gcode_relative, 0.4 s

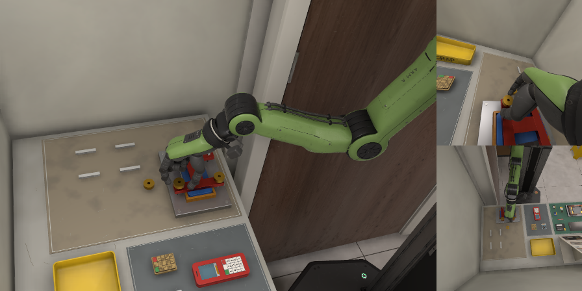R 603 -138 881, 7 20 -98, 97 -24 2, 21, tips 16 22 124, 15 72 125, 6 44 66, -10 41 62. Base. Camera 670 477 1706, -15 -65 -74, -99 10 11

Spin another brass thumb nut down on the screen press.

G91 G1 X-2.1 Y1.7 Z-0.7 A-9.0 B2.8 C13.0 S21.7
M100 (index) -0.1 -1.2 0.6
M100 (middle) 0.0 0.3 5.2
M100 (ring) 0.0 -0.2 2.4
